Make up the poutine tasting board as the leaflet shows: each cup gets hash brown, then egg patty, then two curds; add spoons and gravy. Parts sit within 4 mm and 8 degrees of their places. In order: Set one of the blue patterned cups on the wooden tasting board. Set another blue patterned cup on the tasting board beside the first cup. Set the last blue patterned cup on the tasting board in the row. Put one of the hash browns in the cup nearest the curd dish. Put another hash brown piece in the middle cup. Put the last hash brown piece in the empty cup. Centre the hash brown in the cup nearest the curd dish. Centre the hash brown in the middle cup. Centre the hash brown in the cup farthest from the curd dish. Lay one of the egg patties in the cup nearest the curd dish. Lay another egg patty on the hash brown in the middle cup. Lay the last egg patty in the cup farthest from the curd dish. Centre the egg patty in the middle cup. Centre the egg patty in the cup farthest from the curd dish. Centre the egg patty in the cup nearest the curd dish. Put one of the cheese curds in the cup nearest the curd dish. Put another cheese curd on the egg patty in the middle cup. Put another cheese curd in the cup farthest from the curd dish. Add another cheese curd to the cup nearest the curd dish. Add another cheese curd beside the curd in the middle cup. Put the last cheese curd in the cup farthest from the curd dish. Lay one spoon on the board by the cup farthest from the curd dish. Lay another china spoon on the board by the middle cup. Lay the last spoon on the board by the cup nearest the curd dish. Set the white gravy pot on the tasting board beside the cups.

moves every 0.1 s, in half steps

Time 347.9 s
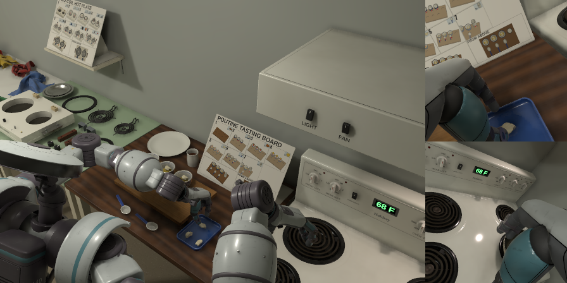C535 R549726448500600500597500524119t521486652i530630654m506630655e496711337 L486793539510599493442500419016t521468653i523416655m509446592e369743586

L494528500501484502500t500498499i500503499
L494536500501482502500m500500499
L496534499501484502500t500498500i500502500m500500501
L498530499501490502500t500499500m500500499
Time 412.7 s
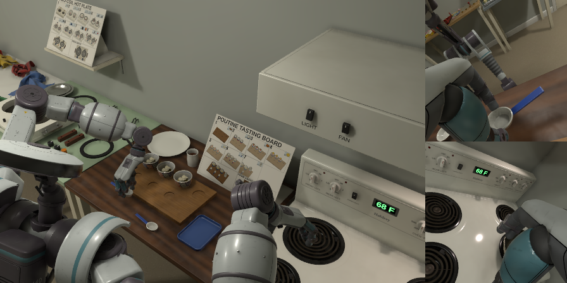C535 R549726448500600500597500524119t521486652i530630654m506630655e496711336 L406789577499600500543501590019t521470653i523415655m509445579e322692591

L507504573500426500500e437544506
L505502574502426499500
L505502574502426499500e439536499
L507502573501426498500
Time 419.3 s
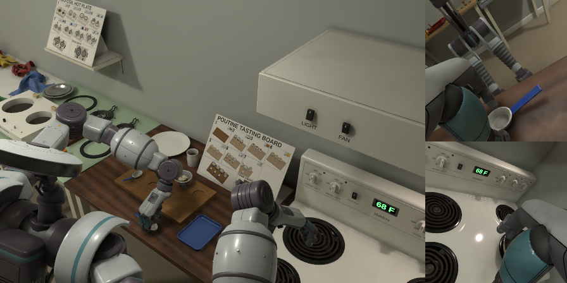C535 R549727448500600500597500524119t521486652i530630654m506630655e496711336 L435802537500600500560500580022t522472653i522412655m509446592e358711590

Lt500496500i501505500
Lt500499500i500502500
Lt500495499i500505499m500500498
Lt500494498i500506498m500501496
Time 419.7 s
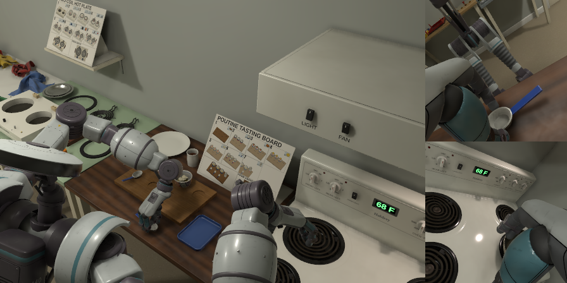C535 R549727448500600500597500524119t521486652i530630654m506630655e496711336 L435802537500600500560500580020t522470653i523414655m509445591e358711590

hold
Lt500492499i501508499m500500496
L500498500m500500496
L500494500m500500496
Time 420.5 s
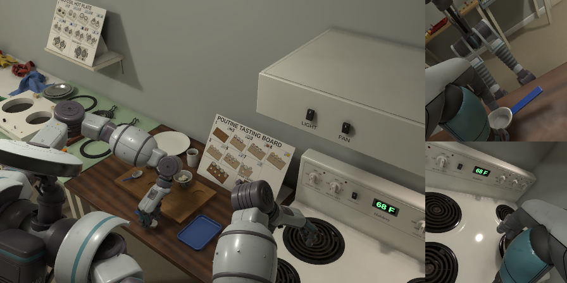C535 R549727448500600500597500524119t521486652i530630654m506630655e496711336 L435796538500600500559500581019t521470653i522415655m509446582e356709591

L498454530498478501500m500499497e464474506
L495462554500462500500e442476509
L492476579500446500500e422488512
L489492593500436500500e412500513
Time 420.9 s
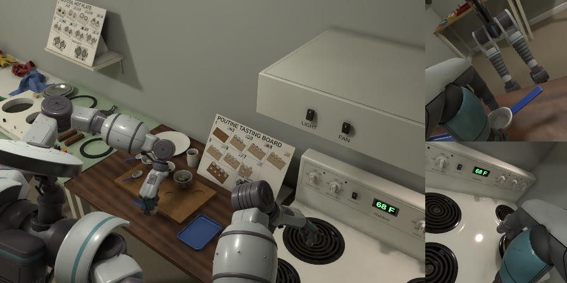C535 R549727448500600500597500524119t521486652i530630654m506630655e496711336 L434789550500600500531500595020t521470653i522415655m509445579e345704592

L489504597498430501500e410510512
L492498600500430500500e414502506
L491502596500430500500e420500503
L490504595500430500500e423498500
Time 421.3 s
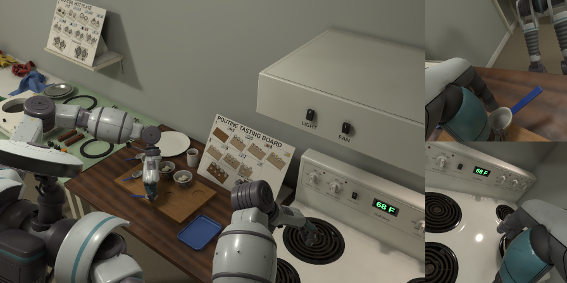C535 R549727448500600500597500524119t521486652i530630654m506630655e496711336 L432789571499600499479501598020t521470653i522415655m509445579e327705594

L491500596502430499500e424498497
L491500596502432499500e432494495
L490502588501438498500e442494494
L491500578501444498500e452490493
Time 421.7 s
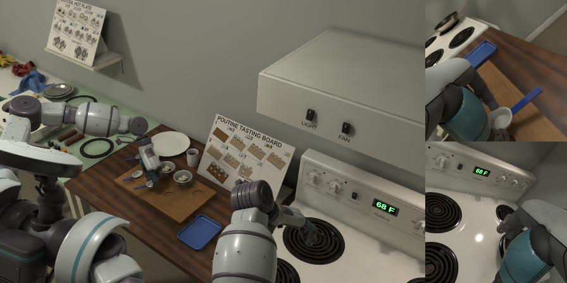C535 R549726448500600500597500524119t521486652i530630654m506630655e496711336 L430789591500600499436501577020t521470653i522415655m509445579e314704593

L493502556502458499500e465490494
L496502537502472499500e478494496
L501500516e491496498
Le496500499
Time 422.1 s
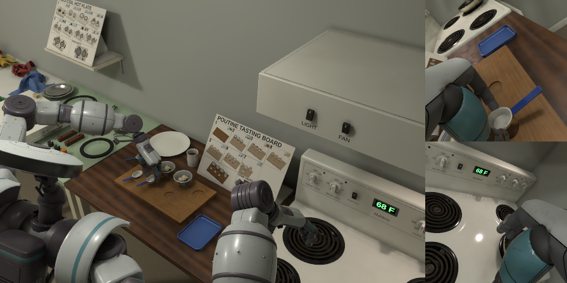C535 R549727448500600500597500524119t521486652i530630654m506630655e496711337 L429789598500600499423500564020t521470653i522415655m509445579e309703592

hold
hold
L500502500500500500500
L500500500
L500506500
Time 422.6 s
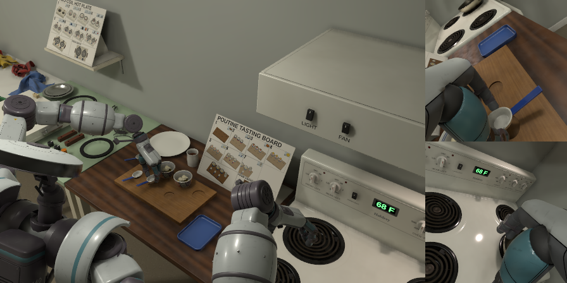C535 R549727448500600500597500524119t521486652i530630654m506630655e496711336 L429789598500600499423500564020t521470653i522415655m509445579e309703592

L498520501
L498528501e502506501
L500528500
L502522499
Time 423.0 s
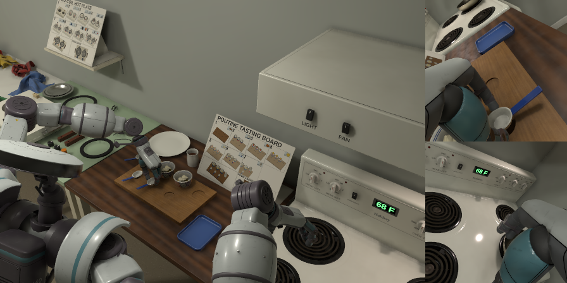C535 R549727448500600500597500524119t521486652i530630654m506630655e496711337 L429794598500600499423500564020t521470653i522415655m509445579e310704592

L500518500502500499500
L500512500
hold
L500500500
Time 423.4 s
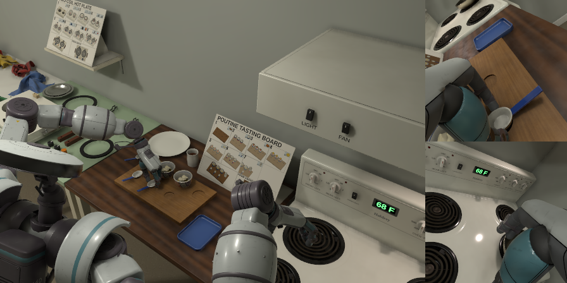C535 R549726448500600500597500524119t521486652i530630654m506630655e496711337 L429797598500600500423500564020t521470653i522415655m509445579e310706593

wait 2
Lt500496499i500504499
Lt500499500i500501500
L500498500t500501500i500499500
L500492500i500499500
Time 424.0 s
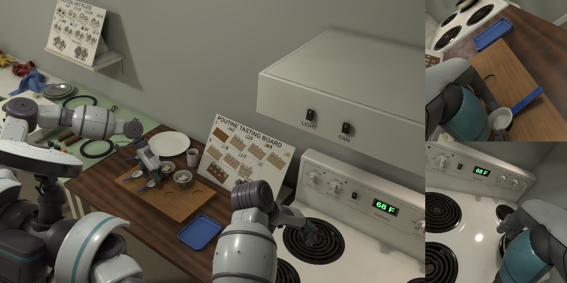C535 R549727448500600500597500524119t521486652i530630654m506630655e496711337 L429797598500600500423500564021t521471653i522414655m509445579e310706593

L500474500t500501500i500499500
L499456502t500501500i500499500e493480496
L495440512t500504500i499495500m500501503e492470494
L487436529498502501500t500503500m500500507e492474494
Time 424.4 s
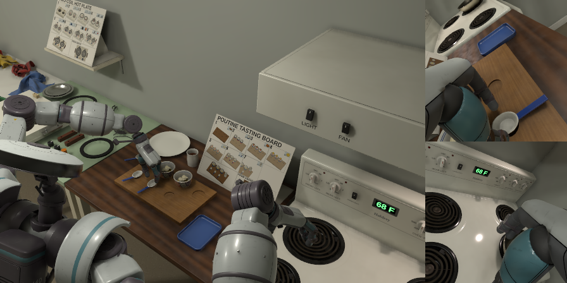C535 R549727448500600500597500524119t521486652i530630654m506630655e496711337 L429788599500600500423500564023t521472653i522412655m509445580e308702592

L476450561498506501500i500497499m500500507e493494498
L467468593500508500500m500500508e498506501
L458490612499510502500m499500507e512518505
L456492619501510502500e519522507
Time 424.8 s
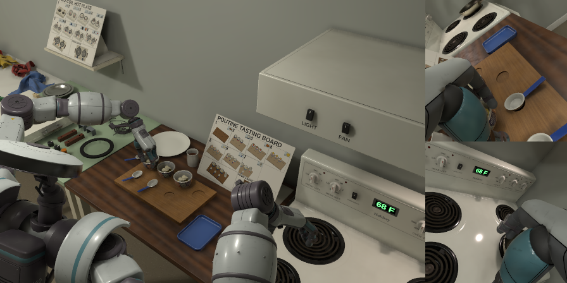C535 R549727448500600500597500524119t521486652i530630654m506630655e496711336 L423780613501600500426501568026t521474653i522409654m509446588e308702592

L456500619501512502500e527526507
L455500617501512502500i500501500m500500501e542522509
L458502614501510502500m500500501e555520509
L462510605501510502500e559532508
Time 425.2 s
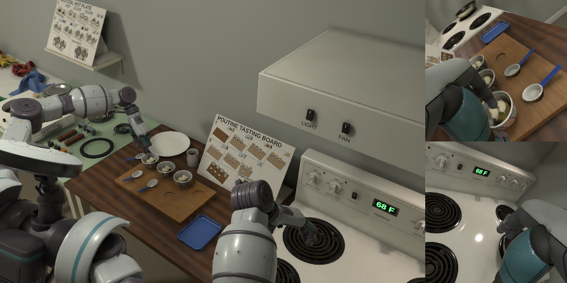C535 R549726448500600500597500524119t521486652i530630654m506630655e496711336 L412779641501600499433502574027t521475653i522409654m508446592e315708594

L470536582503508503500e550552508
L479556558503506503500e541556505
L488560531e528544504
L497546511e515526502
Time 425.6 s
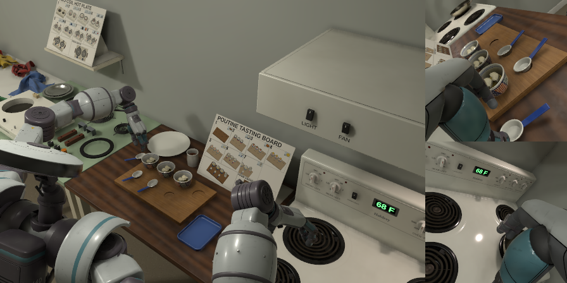C535 R549727448500600500597500524119t521486652i530630654m506630655e496711337 L407788654501600499436502577026t521475653i522409654m508446593e324719595

L501524502
hold
hold
hold
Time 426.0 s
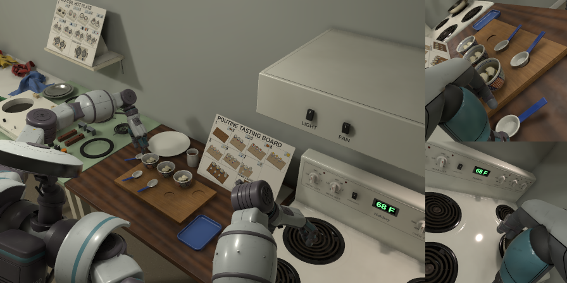C535 R549727448500600500597500524119t521486652i530630654m506630655e496711337 L407791655500600500436500577026t521475653i522409654m508446593e325720595

hold
hold
L500516500t500503500i499498500
L500530500500502500500
L502538499
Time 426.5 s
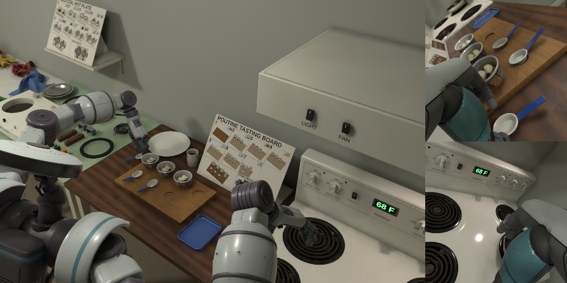C535 R549727448500600500597500524119t521486652i530630654m506630655e496711337 L407795655500600500437500577029t521476653i522408654m508446593e325722595

L502534501500502500500
L500530500500502500500
L500520500
L502510499
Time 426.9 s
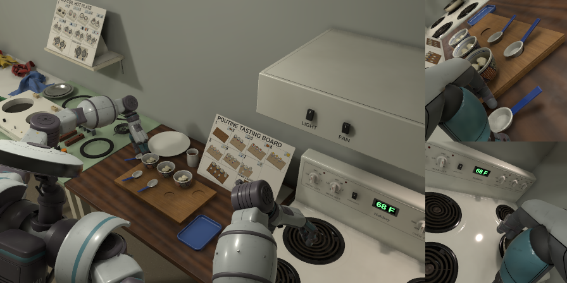C535 R549727448500600500597500524119t521486652i530630654m506630655e496711337 L407801655500600500438500578030t521477653i522407654m508446593e327726595

Le504492499
hold
hold
Lt500497500i500501500
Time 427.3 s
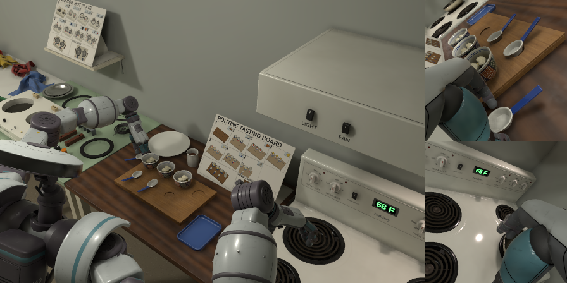C535 R549727448500600500597500524119t521486652i530630654m506630655e496711337 L408801655500600500438500578030t521477653i522407654m508446593e328725595

Lt500494500i500504500
hold
Lt500495500i500504500
L500500500t500496500i500504500
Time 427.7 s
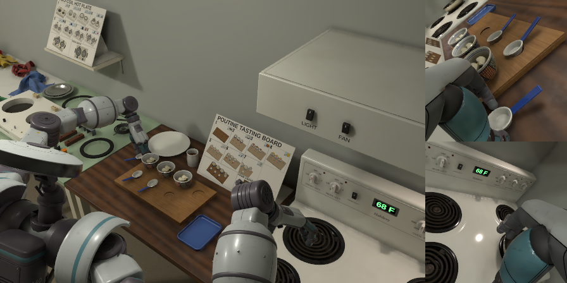C535 R549727448500600500597500524119t521486652i530630654m506630655e496711337 L407801655500600500438500578023t521472653i522411654m508446593e327725595

hold
Lt500496500i500504500
Lt500499500i500501500
Lt500496499i500504499m500500497
Lm500501496
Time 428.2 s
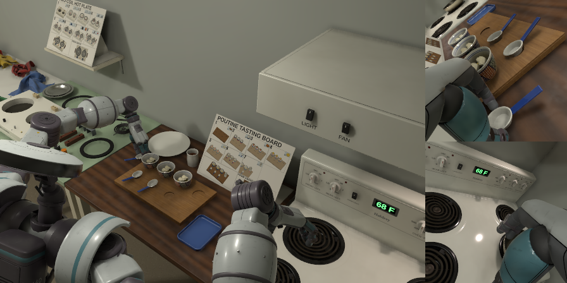C535 R549727448500600500597500524119t521486652i530630654m506630655e496711337 L407801655500600500438500578020t521469653i522413654m508446591e328725595

Lt501494499i501506499
Lm500500496
Lm500500496
L500498500m500500496
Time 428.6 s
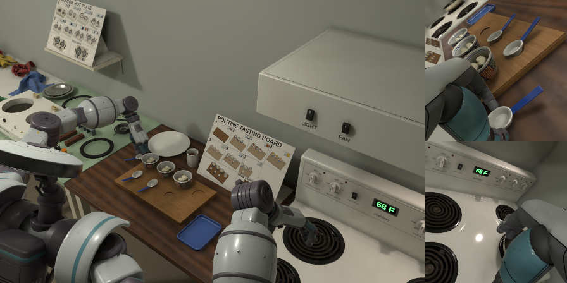C535 R549727448500600500597500524119t521486652i530630654m506630655e496711336 L408801655500600500438500578019t521469653i523413654m508446587e328725595

L500494500m500500496
L500488500
L500482500m500499497
L500466500t500494499
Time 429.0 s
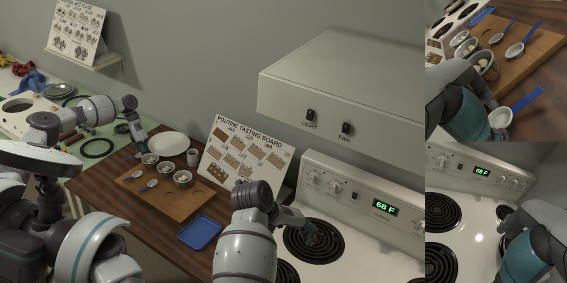C535 R549727448500600500597500524119t521486652i530630654m506630655e496711337 L407799655500600500438500578019t522469653i523413654m508446583e327724595

L500448500m500499498
L500426500i500506499m500499498
L503416495e491456498
L514424475500498500500t501494499e480450497
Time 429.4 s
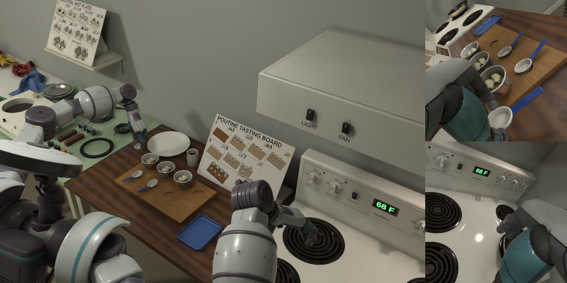C535 R549727448500600500597500524119t521486652i530630654m506630655e496711337 L408782654500600500437500578019t521469653i522413654m508444580e325717595

L527446450500496500500m500500499e468462497
L544474423500494500500t501493499i501507499e462474497
L555492403498492499500e463478496
L560502393498492499500e469480494
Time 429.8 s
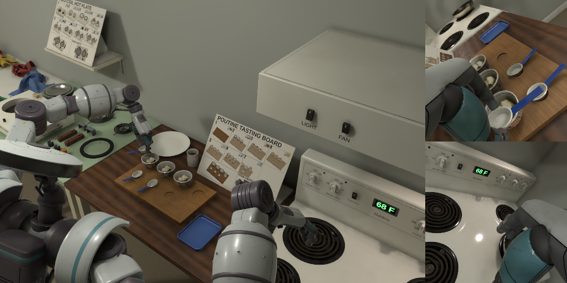C535 R549726448500600500597500524119t521486652i530630654m506630655e496711337 L418778637500600500434500575019t521469653i522413654m508445579e318710594

L562506390499492498500e476488497
L563508388499492498500e487488498
L563508388498492499500e495488497
L564504390497492497500e506484498
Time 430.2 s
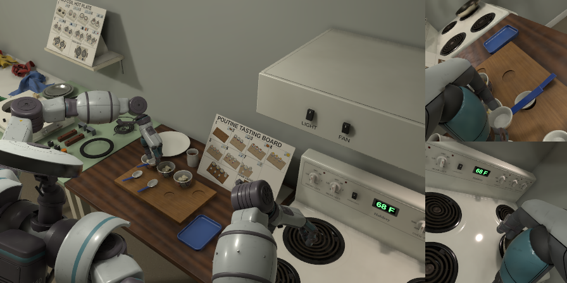C535 R549726448500600500597500524119t521486652i530630654m506630655e497711337 L431779613499600501429499571019t521469653i522413654m508445579e315706593

L562508390498492499500e512486499
L564508390499490498500e518484499
L562510390499490498500e527480499
L555522403e529490500
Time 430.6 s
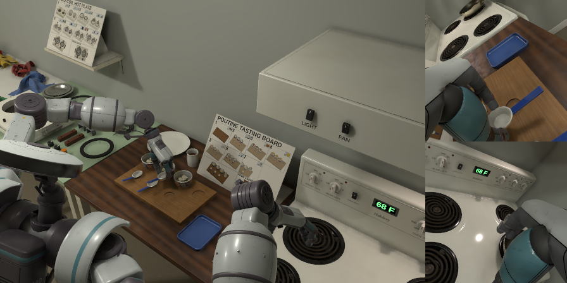C535 R549727448500600500597500524119t521486652i530630654m506630655e497711337 L444781590499600501425499566019t521469653i522413654m508445579e320701593

L546532420499496496500e532500501
L528538452498496499500
L513534480
L503526495
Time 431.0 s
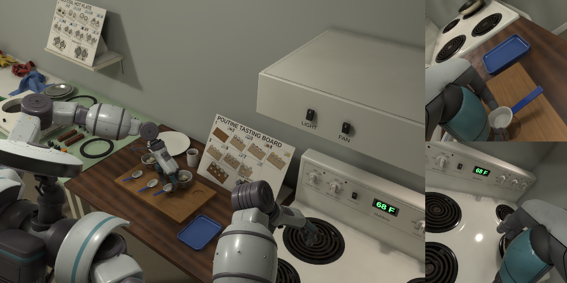C535 R549727448500600500597500524119t521486652i530630654m506630655e496711336 L449788581499600500423500564019t521469653i522413654m508445579e325702593

hold
L500500500501500498500
hold
hold
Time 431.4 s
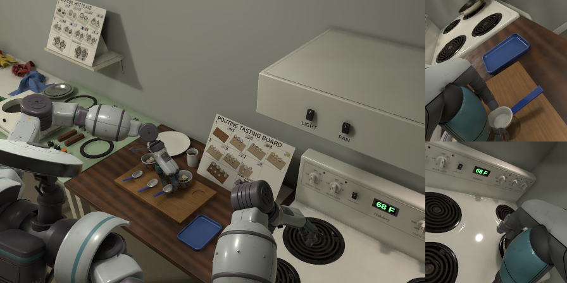C535 R549726448500600500597500524119t521486652i530630654m506630655e496711336 L449789581500600500423500564019t521469653i522413654m508445579e325703593

L501514502500498500500
L499528502
L498534501500496500500e502508501
L498526501
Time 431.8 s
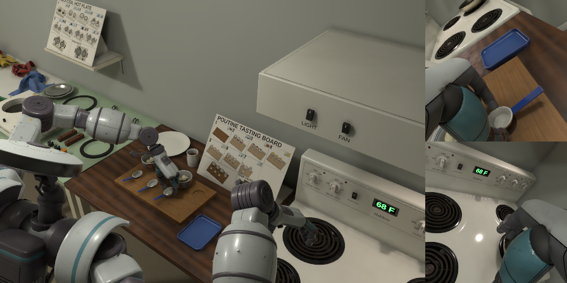C535 R549727448500600500597500524119t521486652i530630654m506630655e496711336 L449794581500600500422500563019t521469653i522413654m508445579e325705594

L498520501
L500516500
L500510500
hold
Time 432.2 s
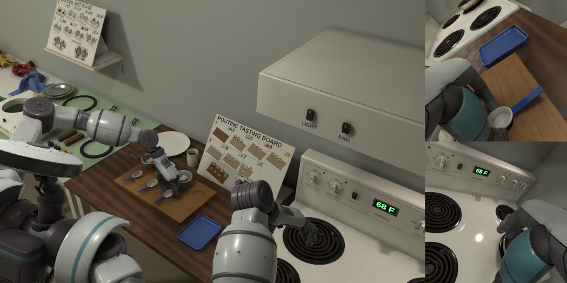C535 R549727448500600500597500524119t521486652i530630654m506630655e496711336 L449797581500600500422500562019t521469653i522413654m508445579e326707594

hold
hold
Lt500497499i500503499
Lt501500500i500501500
L500498500t500501500i500499500
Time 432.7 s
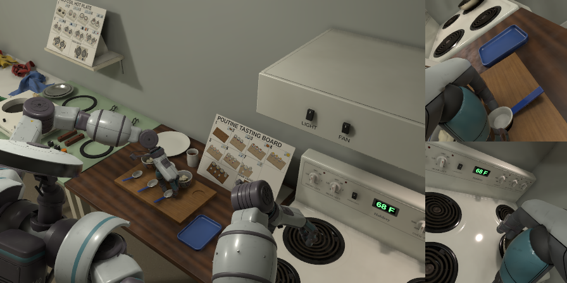C535 R549727448500600500597500524119t521486652i530630654m506630655e496711336 L449797581500600500422500562020t522470653i522413654m508445579e326707594

L500490500
L500470500t500501500i500499500
L500448500t500501500i500499500e494470495
L500422500498500501500t500505500i500497500m500501505e490456493
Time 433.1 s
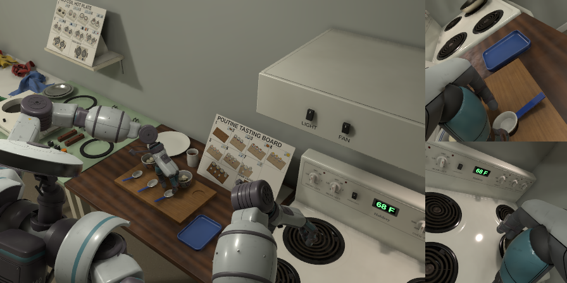C535 R549726448500600500597500524119t521486652i530630654m506630655e496711336 L449789581500600500422500563022t522471653i522412655m508445579e325703593

L500404500m500500507e489450491
L500418500m500500507
L500442500m500500507
L500476500m500501506
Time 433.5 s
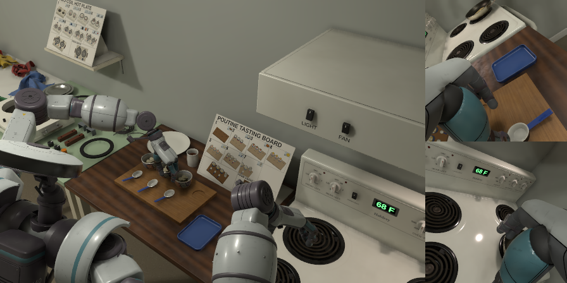C535 R549727448500600500597500524119t521486652i530630654m506630655e496711336 L449774581500600500422500563027t521475653i522409655m508445588e323695592

Lm500500503
Lm500500503
L500500500
hold
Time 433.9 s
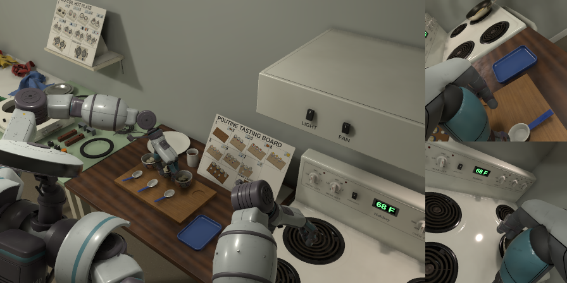C535 R549727448500600500597500524119t521486652i530630654m506630655e496711337 L449773581500600499422500563027t521475653i522409655m508446592e323695592

Lt500504501i500494502m500500506
Lt500516502i502486502m499494527
Lt500528501i507472501m497466553
Lt500532498i508468498m499437554
